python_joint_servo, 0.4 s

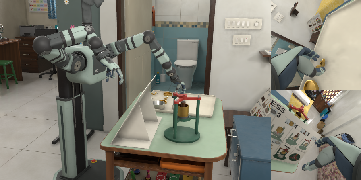R joints 168 65 46 126 80 -6 -27, 422 -330 304, 2 1 -100, 98 -18 1, 74, tips 13 -4 105, 20 83 105, 5 83 105, -8 34 55. L joints 118 10 -16 92 18 -3 48, 519 460 30, 0 -1 -100, -39 -92 1, 33, tips 13 -16 104, 20 -62 105, 5 -62 105, -8 -34 56. Torso joints 688. Base. Camera 1121 -1544 678, -41 86 -29, 90 43 0
right.servo_j([2.939, 1.129, 0.804, 2.194, 1.404, -0.111, -0.464])
right.gripper.move(0.074)
right.move_thumb(0.013, -0.004, 0.105)
right.move_index(0.020, 0.083, 0.105)
right.move_middle(0.005, 0.083, 0.105)
right.move_ring(-0.008, 0.034, 0.055)
left.servo_j([2.051, 0.173, -0.285, 1.598, 0.321, -0.045, 0.845])
left.gripper.move(0.033)
left.move_thumb(0.013, -0.016, 0.104)
left.move_index(0.020, -0.062, 0.105)
left.move_middle(0.005, -0.062, 0.105)
left.move_ring(-0.008, -0.034, 0.056)
torso.move(0.688)
base.move(0.000, 0.000, 0.000)

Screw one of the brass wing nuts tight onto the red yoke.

left.servo_j([2.022, 0.177, -0.277, 1.586, 0.324, -0.031, 0.855])
left.move_thumb(0.014, -0.016, 0.105)
